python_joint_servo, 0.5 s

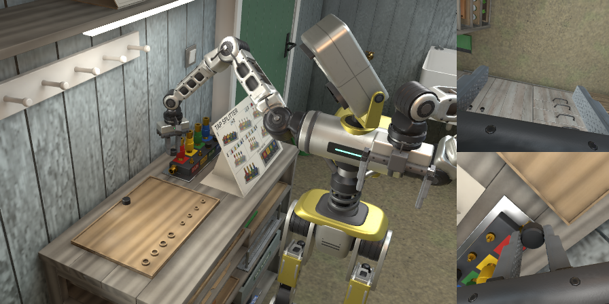R joints 40 134 -109 91 140 -42 50, -29 -652 963, 0 0 -100, 84 -54 0, 28. L joints 152 27 -121 88 -38 98 -131, 381 135 1311, 0 0 -100, 0 100 0, 110. Torso joints 477. Base. Camera 1250 156 1857, -78 -35 -51, -44 89 6
right.servo_j([0.699, 2.335, -1.896, 1.584, 2.448, -0.738, 0.867])
right.gripper.move(0.028)
left.servo_j([2.653, 0.474, -2.104, 1.542, -0.662, 1.702, -2.279])
left.gripper.move(0.110)
torso.move(0.477)
base.move(0.000, 0.000, 0.000)

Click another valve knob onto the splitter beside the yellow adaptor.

right.servo_j([0.897, 2.519, -2.103, 1.492, 2.423, -0.836, 0.600])
right.gripper.move(0.016)
left.servo_j([2.653, 0.473, -2.104, 1.542, -0.662, 1.701, -2.278])
